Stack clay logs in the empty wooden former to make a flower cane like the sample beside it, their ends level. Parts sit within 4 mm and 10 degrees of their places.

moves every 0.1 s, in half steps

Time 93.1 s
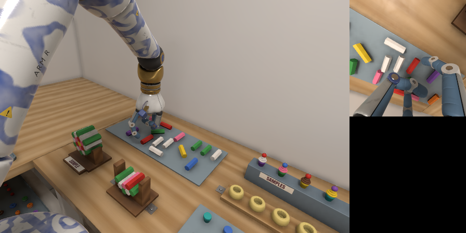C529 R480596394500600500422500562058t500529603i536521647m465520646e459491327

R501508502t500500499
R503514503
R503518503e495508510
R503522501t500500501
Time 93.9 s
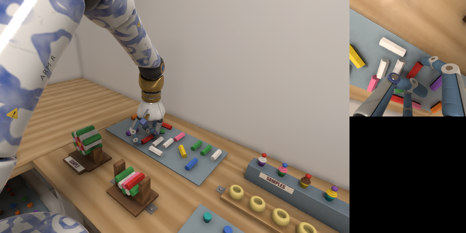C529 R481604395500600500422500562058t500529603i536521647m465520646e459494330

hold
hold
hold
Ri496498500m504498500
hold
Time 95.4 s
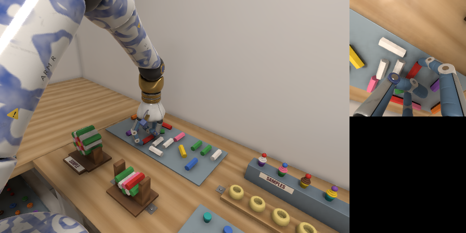C529 R481604395500600500422500562051t500529602i531517647m469517647e459494331

R499496498
R498482494
R499464485
R496448459
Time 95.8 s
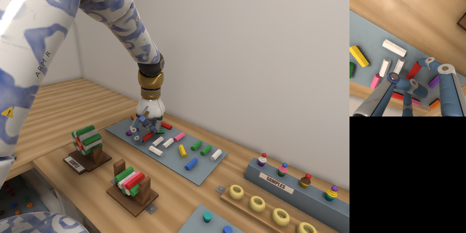C529 R481599392500600500422500562051t500529602i531517647m469517647e459492328

R492440427
R489440402
R489444389500502500500
R487450384
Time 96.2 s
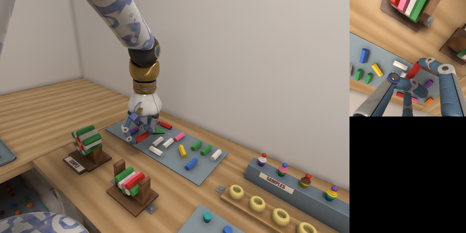C529 R479586372500600501422500563051t500529602i531517647m469517647e454479311

R487458382498502501500
R487470384
R489486388
R489510407
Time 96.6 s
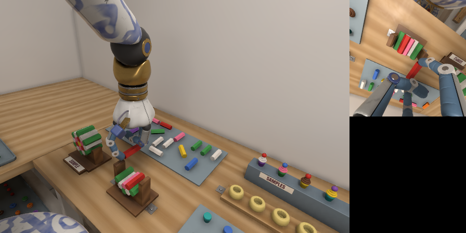C529 R476581348500600501422500563051t500529602i531517647m469517647e447471289

R493532431
R497544461
R499544484498502501500
R499534496
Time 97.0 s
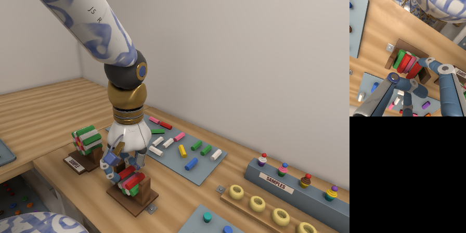C529 R475590341500600500423500564051t500529602i531517647m469517647e447471287

R500520500
R500508500
hold
hold
Ri504502500m496502500
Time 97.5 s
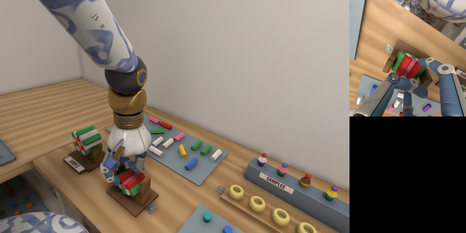C529 R475592341500600500423500564051t500529602i531517647m469517647e448471290

hold
Ri504503500m496503500
R500500500i504503500m497502500
Ri502502500m499501500
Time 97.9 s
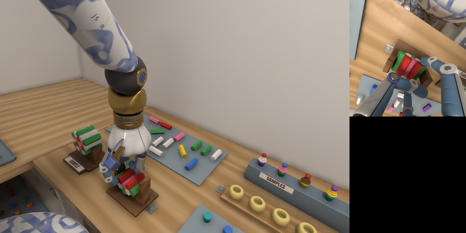C529 R475592341500600500423500564058t500529602i535520647m464520647e448471289

hold
Ri500500499m500500499
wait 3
R500482500
R501460502500504500500
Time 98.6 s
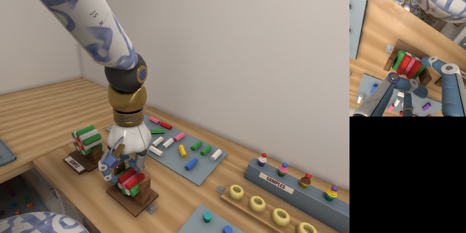C529 R475589341500600500423500564058t500529602i535521646m464520646e447471289

R501438508500524500500
R503426516500544500500
R507436533500562500500
R511458551500574500500
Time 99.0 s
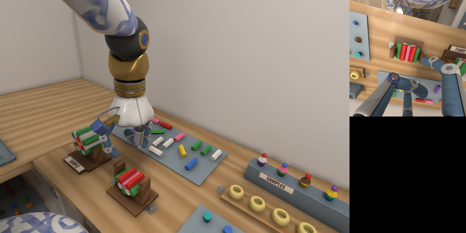C529 R476576346500600500450500587058t500529602i535521646m464520646e444470283

R516488564498580501500
R518510570500580500500
R516524571502580499500
R513530569502578499500
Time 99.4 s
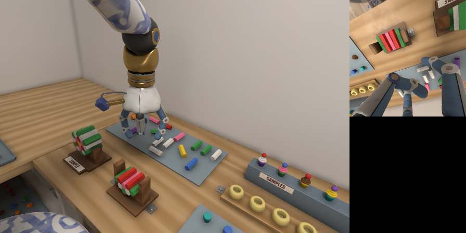C529 R480578360500600499507501600058t500529602i535521646m464520646e449473295

R513536569502580499500
R513542568502578499500
R513548561502566499500
R512552553502550499500
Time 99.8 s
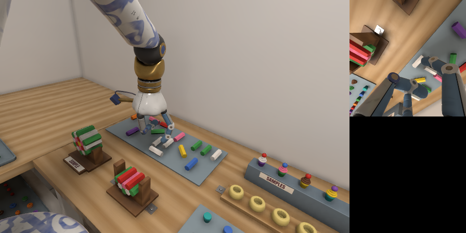C529 R482588374500600499556501583058t500529602i535521646m464520646e453479311

R510548535502528499500e504526549
R506540517502512499500
R502526506
R501514502
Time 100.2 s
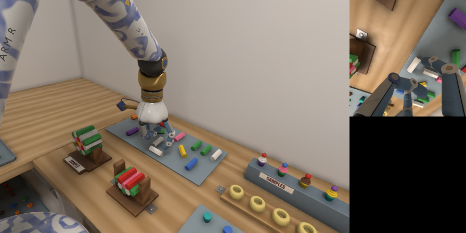C529 R483595378500600499563501577058t500529602i535521646m464520646e454483319

R500506500
hold
hold
hold
R502512499
